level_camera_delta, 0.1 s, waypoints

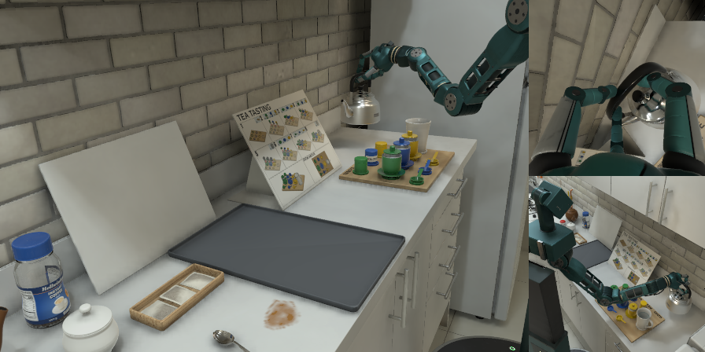R 355 255 1822, -61 53 60, 38 85 -37, 42, tips 0 -9 148, 35 20 152, -34 20 152. Base. Camera 539, -2 34 94, 100 5 0

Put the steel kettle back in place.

R427542505500491500501t500522484i498499500m502499500 B500500500
